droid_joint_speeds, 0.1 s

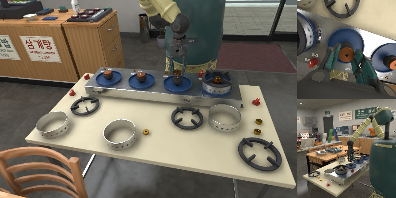R joints 146 21 41 132 -54 -47 72, 506 -50 164, 0 -1 -100, 0 -100 1, 43. Torso joints 526. Base. Camera 1365 29 665, -75 -22 -62, -23 97 -6

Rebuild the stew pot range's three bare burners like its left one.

[-0.07, -0.09, -0.05, 0.01, -0.09, 0.12, 0.08, 0.71, 0.000, 0.000, 0.000, 0.00]
